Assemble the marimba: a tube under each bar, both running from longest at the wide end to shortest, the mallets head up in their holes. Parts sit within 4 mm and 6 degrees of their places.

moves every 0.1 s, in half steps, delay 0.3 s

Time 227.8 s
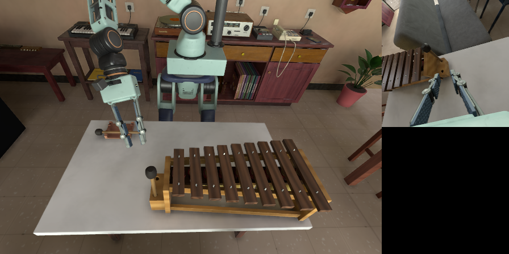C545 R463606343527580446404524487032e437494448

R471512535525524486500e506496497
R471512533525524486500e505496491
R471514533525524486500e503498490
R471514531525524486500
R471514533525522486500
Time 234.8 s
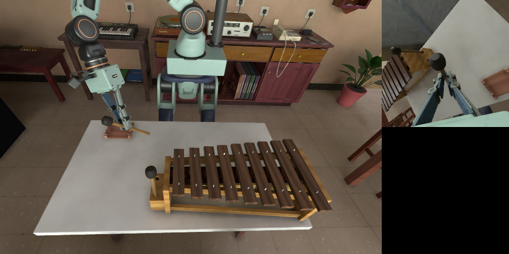C545 R452607359530589466413540529010e442488449

R531482465475476514500e493506509
R533482465475476514500e491508507
R531484465475476514500
R533486467475476514500
R531486467475476514500
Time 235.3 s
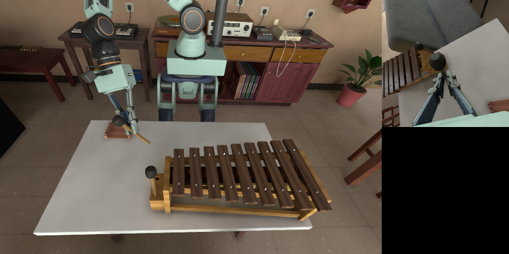C545 R460602350527583452405530499010e441488452

R533486465475476514500
R535490463475476514500
R542496456475476514500
R546504453477478514500
R537520462485486509500
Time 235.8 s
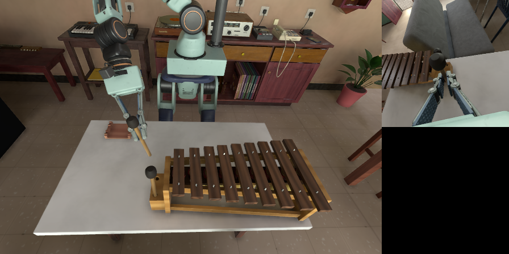C545 R469598340528575440405513472010e438492452

R524534476492494505500
R511530489
R502520498
R498510502
R500504500
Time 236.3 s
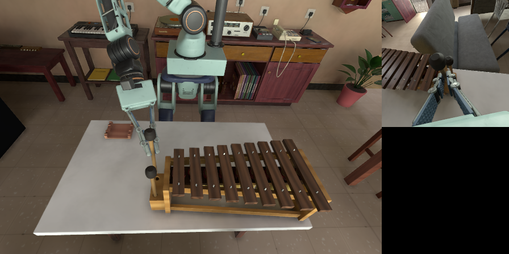C545 R479602331531568433409500458010e436497442

hold
hold
hold
R500502500
R500504498500498500500
R500506496
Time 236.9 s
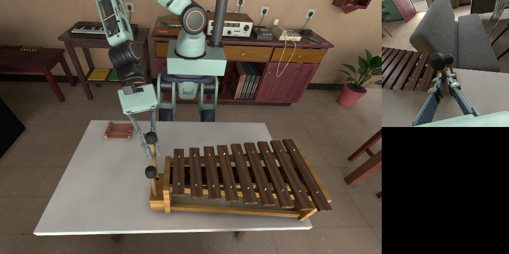C545 R479604331530568433409500458010e436499440

R500508496
R502512498
R502512500
R500510500
R500510500
